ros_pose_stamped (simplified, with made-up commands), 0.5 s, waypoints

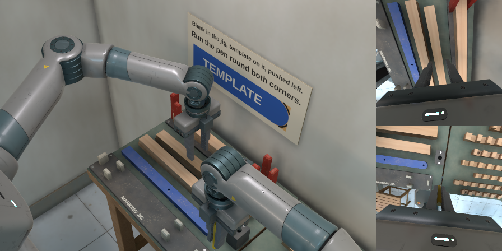R 479 -59 936, -2 1 -100, -1 -100 -1, 12. L 659 201 890, 2 1 -100, 100 0 2, 44. Base. Camera 86 -416 1861, 46 52 -72, 75 -66 -1
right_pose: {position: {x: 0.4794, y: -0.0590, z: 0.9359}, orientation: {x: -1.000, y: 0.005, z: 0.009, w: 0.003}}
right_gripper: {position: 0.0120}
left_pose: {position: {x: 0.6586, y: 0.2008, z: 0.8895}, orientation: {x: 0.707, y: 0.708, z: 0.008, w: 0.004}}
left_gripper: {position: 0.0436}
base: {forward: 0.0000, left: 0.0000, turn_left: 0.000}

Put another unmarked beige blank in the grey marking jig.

right_pose: {position: {x: 0.4797, y: -0.0592, z: 0.9364}, orientation: {x: -1.000, y: 0.005, z: 0.009, w: 0.003}}
right_gripper: {position: 0.0003}
left_pose: {position: {x: 0.6000, y: 0.1996, z: 0.8862}, orientation: {x: 0.707, y: 0.708, z: 0.003, w: 0.001}}
